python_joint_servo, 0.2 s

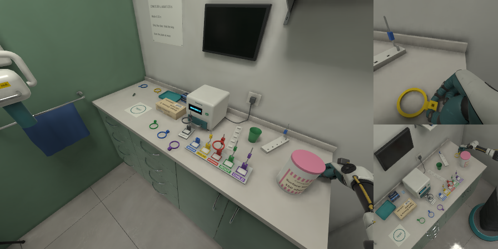R joints 19 51 50 73 -39 13, 477 -651 15, 39 38 -84, 70 -71 0, 4, tips 15 33 124, 16 59 125, 7 44 72, -10 40 64, -21 39 58. Torso joints 456. Base. Camera 76 -9 669, 77 -2 -64, -3 -100 0
arm.servo_j([0.327, 0.891, 0.872, 1.271, -0.674, 0.230])
arm.gripper.move(0.004)
arm.move_thumb(0.015, 0.033, 0.124)
arm.move_index(0.016, 0.059, 0.125)
arm.move_middle(0.007, 0.044, 0.072)
arm.move_ring(-0.010, 0.040, 0.064)
arm.move_little(-0.021, 0.039, 0.058)
torso.move(0.456)
base.move(0.000, 0.000, 0.000)

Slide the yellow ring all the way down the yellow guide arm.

arm.servo_j([0.318, 0.898, 0.888, 1.267, -0.676, 0.247])
arm.gripper.move(0.000)
arm.move_thumb(0.016, 0.040, 0.122)
arm.move_index(0.017, 0.053, 0.124)
arm.move_middle(0.007, 0.044, 0.069)
arm.move_ring(-0.010, 0.040, 0.061)
arm.move_little(-0.021, 0.039, 0.056)
